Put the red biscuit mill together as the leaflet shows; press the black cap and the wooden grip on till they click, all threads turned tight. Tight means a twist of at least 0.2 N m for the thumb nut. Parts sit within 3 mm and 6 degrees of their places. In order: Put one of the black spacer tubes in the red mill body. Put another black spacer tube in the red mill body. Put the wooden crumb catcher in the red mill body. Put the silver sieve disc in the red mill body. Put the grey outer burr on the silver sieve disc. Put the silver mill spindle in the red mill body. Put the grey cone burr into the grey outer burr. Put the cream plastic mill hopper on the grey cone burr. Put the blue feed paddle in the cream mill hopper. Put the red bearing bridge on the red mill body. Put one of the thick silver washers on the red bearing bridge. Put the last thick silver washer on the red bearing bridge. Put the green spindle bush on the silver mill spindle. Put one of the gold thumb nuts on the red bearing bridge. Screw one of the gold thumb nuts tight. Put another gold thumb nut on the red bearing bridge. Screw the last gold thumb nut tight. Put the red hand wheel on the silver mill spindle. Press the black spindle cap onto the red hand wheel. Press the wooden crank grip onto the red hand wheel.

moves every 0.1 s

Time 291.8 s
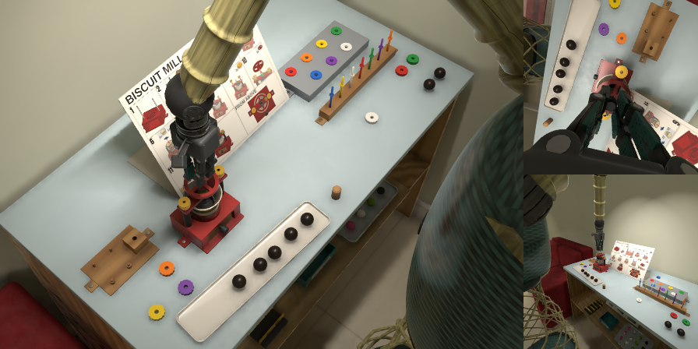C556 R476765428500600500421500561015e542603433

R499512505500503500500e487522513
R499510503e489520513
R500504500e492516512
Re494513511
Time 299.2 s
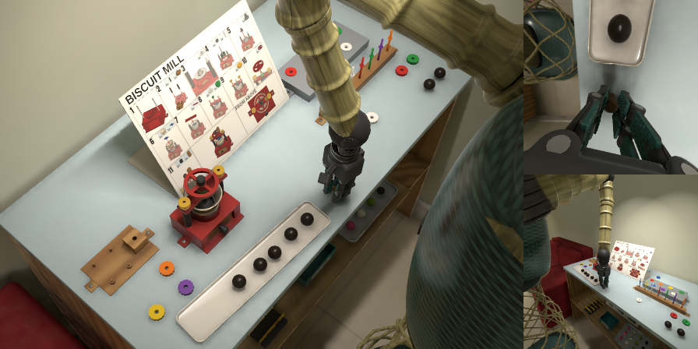C556 R553811447500600500442500582018e525636442

R501499499
R501492499
R501484498
R500476497e516474507
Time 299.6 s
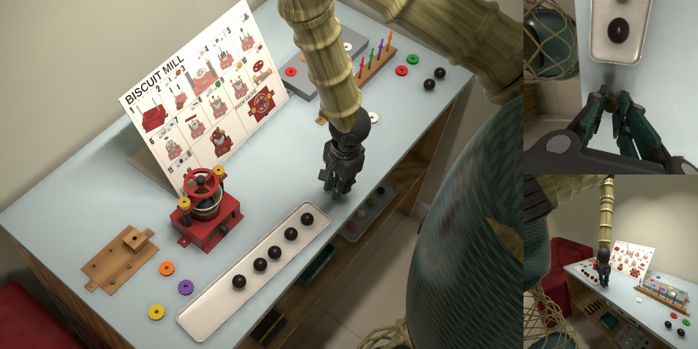C556 R553807447500600500442500582018e527632442

R498471498e520468506
R493469497e523465507
R486470496
R478475495
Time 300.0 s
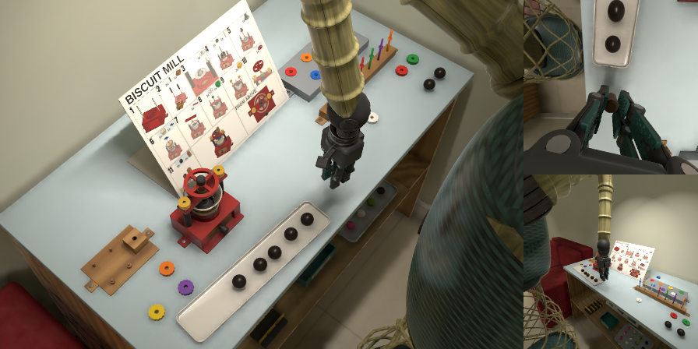C556 R551795447500600500442500582018e534616439

R470479494
R462480493
R456479492
R454478491
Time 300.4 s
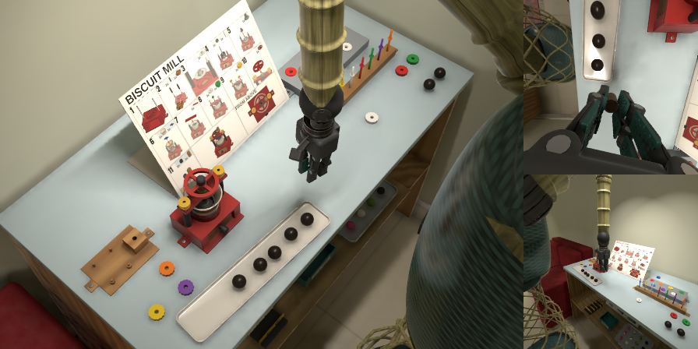C556 R534784444500600501442500582018e541605436

R454477491
R454478491
R453478492e509498515
R453478492e506502517
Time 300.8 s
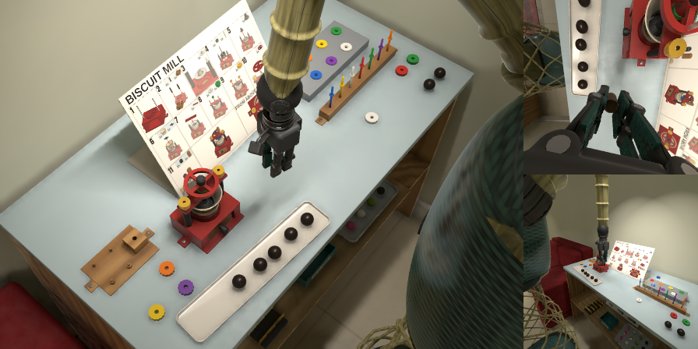C556 R517776441501600501442500582018e546598434

R454478492e503504513
R454478491e499507511
R454479490e495510510
R455482491e491513509
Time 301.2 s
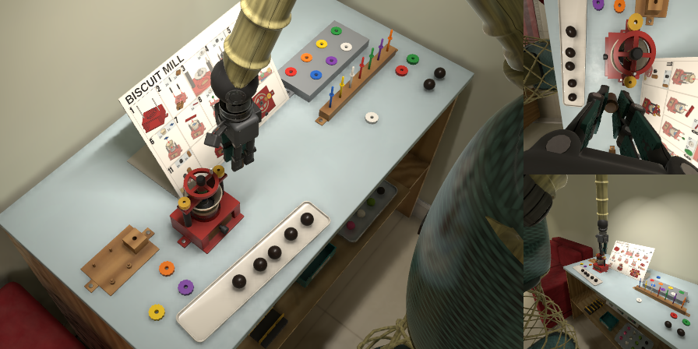C556 R496766438500600501442500582018e549596433

R459487493e487517509
R473498495e485520510
R488508497e484522511
R497509497e487519511
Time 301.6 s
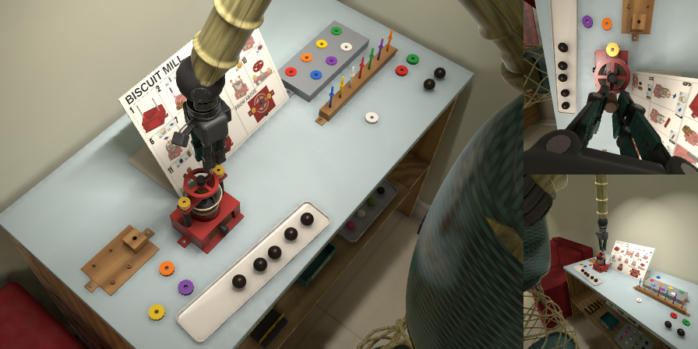C556 R482762436501600501442500582018e545599432

Re491515511
hold
hold
R501503500499500500500
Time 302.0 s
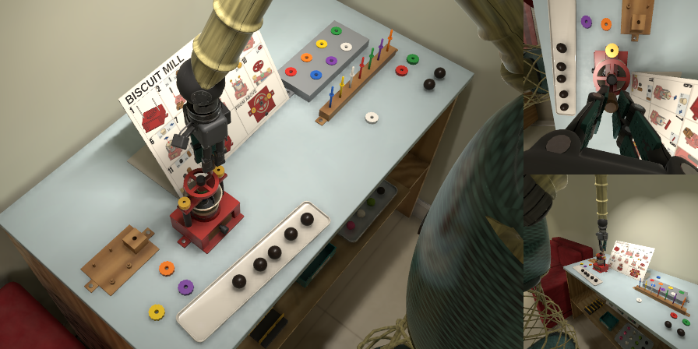C556 R481764436500600501442500582018e545599432

R501506501
R501508500
R500507499
R500508498
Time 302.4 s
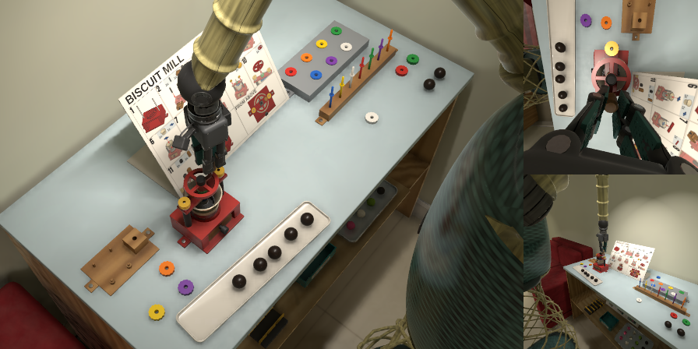C556 R481766437500600499442501582018e544602434

R501508498
R501506498
hold
hold
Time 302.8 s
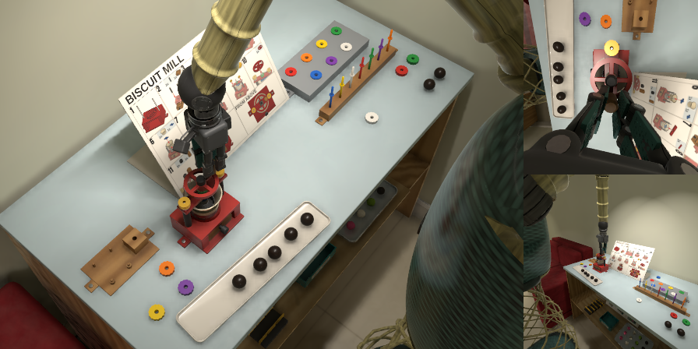C556 R481769436500600499442501582018e542603434

hold
R500503499
R500506499
R501509499499500501500
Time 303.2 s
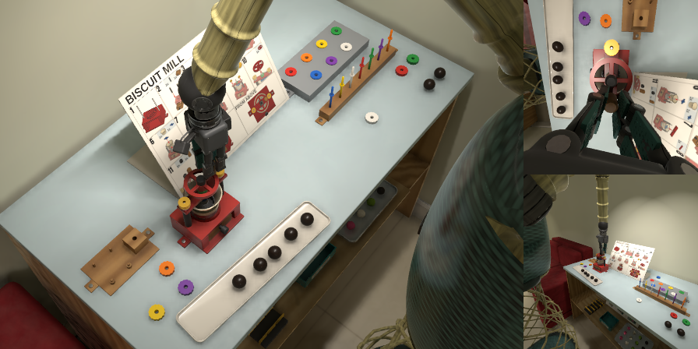C556 R481770436500600500442501582018e541604434

R502509500498500503500
R502511500497500503500
R502514500
R501513499
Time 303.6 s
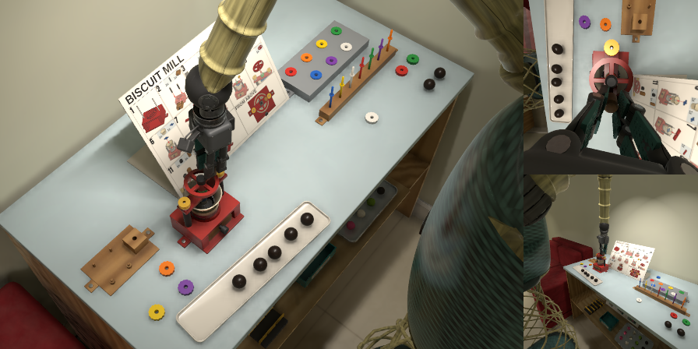C556 R482771437496600495442501581018e543605440

R500512498
R499508497502500498500
R499503497503500497500
R499500497503500497500
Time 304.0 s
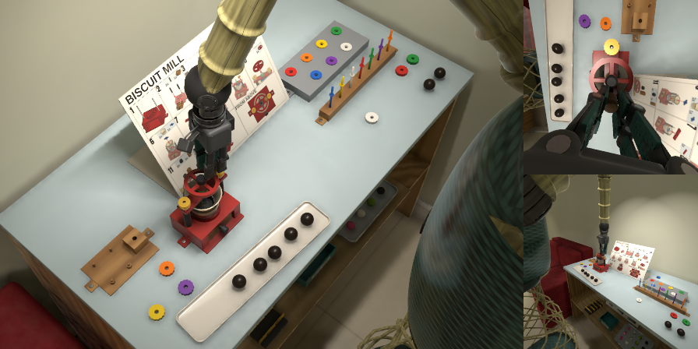C556 R482771437497600497442501582018e542605437

R499497497503500497500
R500495497
R501494498
hold
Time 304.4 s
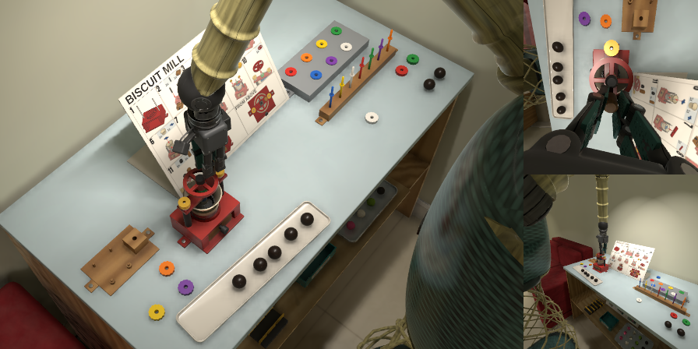C556 R481769436500600499442501582018e542603433

hold
R500500498
hold
hold
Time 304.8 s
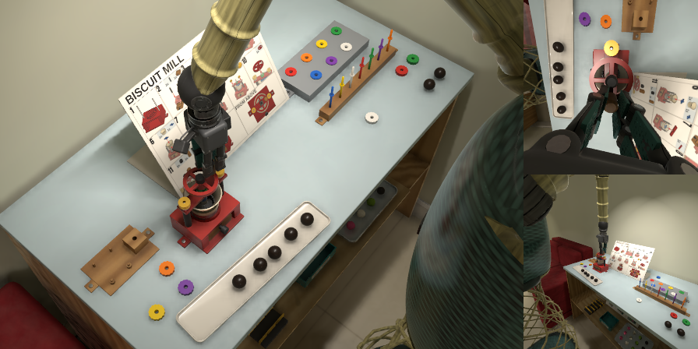C556 R481769436500600499442501582018e542603433

hold
hold
hold
R501504498
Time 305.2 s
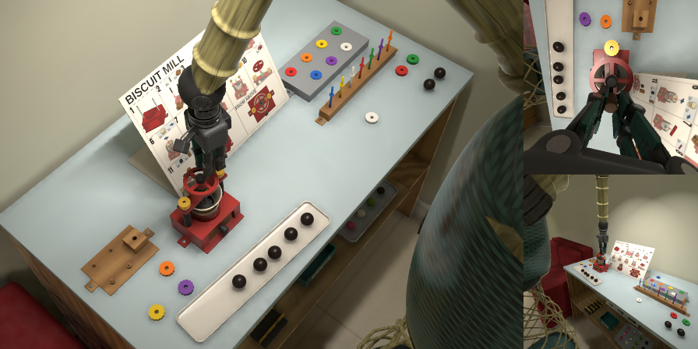C556 R481769436500600499442501582018e542603433

R501507498
hold
R500501499501499500514
hold
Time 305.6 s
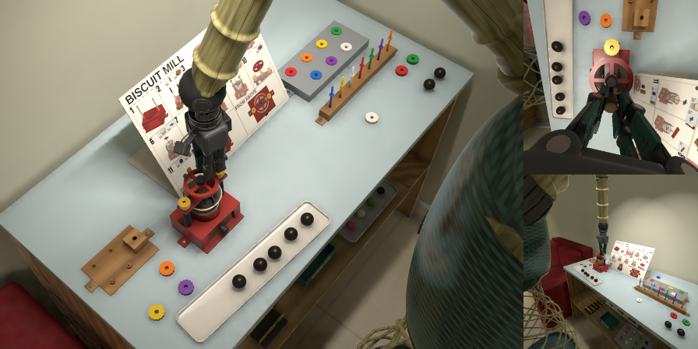C556 R481771436500600500442500581020e541604433

hold
hold
R500499498
R501490498
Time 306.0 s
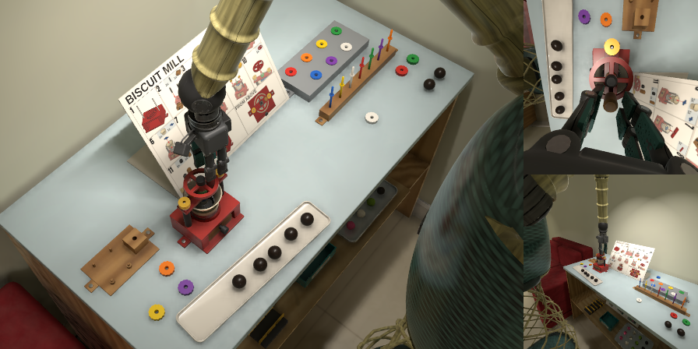C556 R481771436500600500442500581032e541604432

R501478498
R503467497e514490513
R505460494
R511459490
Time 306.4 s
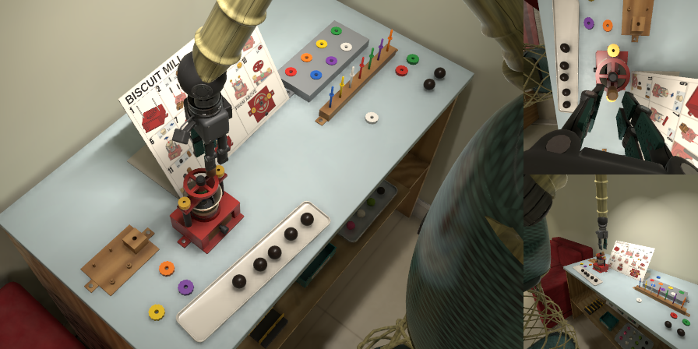C556 R482757436500600500442500581032e549595432

R516463485
R516470485
R513478487e510495508
R507489493e502504513
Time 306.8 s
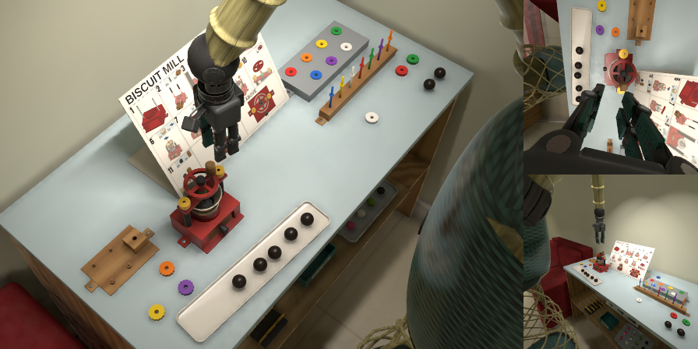C556 R489744430500600501442499581032e560584427

R502498498e494510513
Re490512512
hold
hold
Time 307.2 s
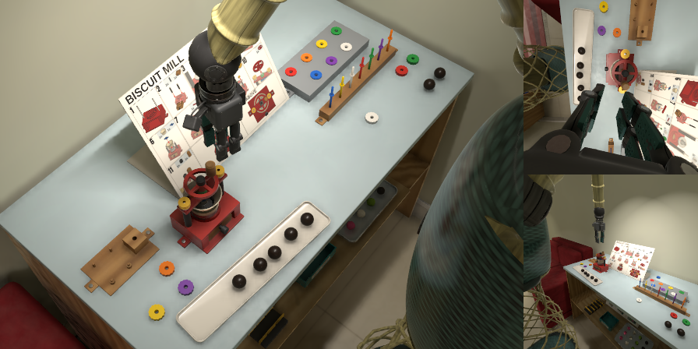C556 R489743430500600500442500581032e560584428

hold
hold
hold
hold
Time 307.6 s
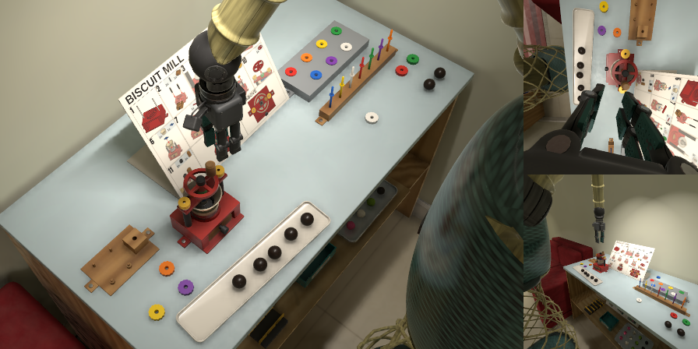C556 R489743430500600500442500581032e560584428

hold
hold
hold
hold
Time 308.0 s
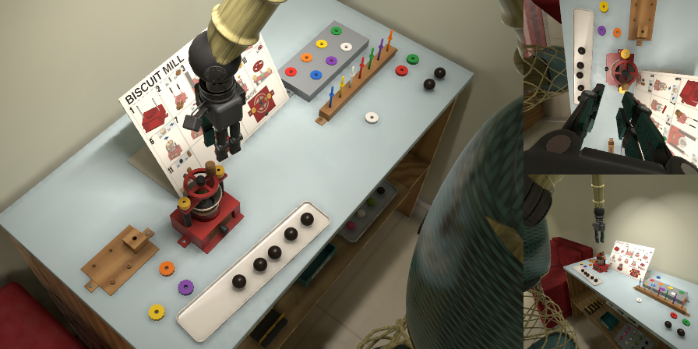C556 R489743430500600500442500581032e560584428

hold
hold
hold
hold
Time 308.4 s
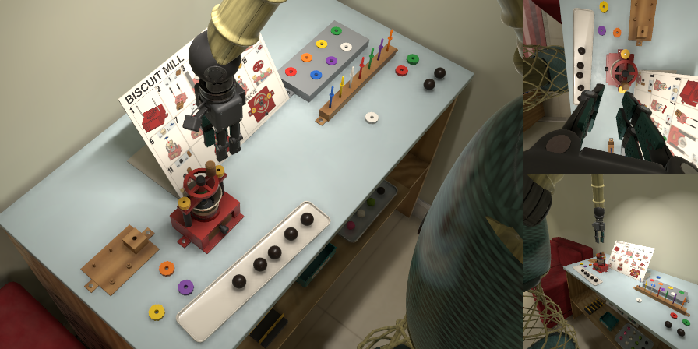C556 R489743430500600500442500581032e560584428

done
